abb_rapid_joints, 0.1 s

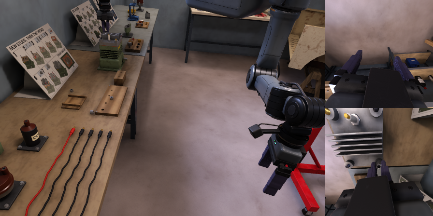R joints 64 110 -122 67 -38 27 9, 8 -808 213, 0 0 -100, 75 -66 0, 16. L joints -3 -2 31 113 19 -105 69, 361 441 192, 13 -4 -99, 87 48 9, 94. Torso joints 629. Base. Camera 880 488 673, -63 -54 -57, -69 72 8
T_ROB_R: MoveAbsJ [64.4,109.8,-122.5,66.6,-37.7,27.3,9.0], vmax, fine, tool0;
T_ROB_R: g_MoveTo 16.2;
T_ROB_L: MoveAbsJ [-2.7,-2.4,30.7,112.8,19.4,-105.1,69.1], vmax, fine, tool0;
T_ROB_L: g_MoveTo 94.0;
Set_torso [628.5];
Set_base [0.0,0.0,0.0];

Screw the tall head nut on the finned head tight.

T_ROB_R: MoveAbsJ [71.2,110.6,-124.0,65.1,-43.1,25.3,31.3], vmax, fine, tool0;
T_ROB_R: g_MoveTo 0.3;
T_ROB_L: MoveAbsJ [-2.7,-2.3,30.7,112.8,19.4,-105.1,69.2], vmax, fine, tool0;
Set_base [0.0,-0.1,0.0];
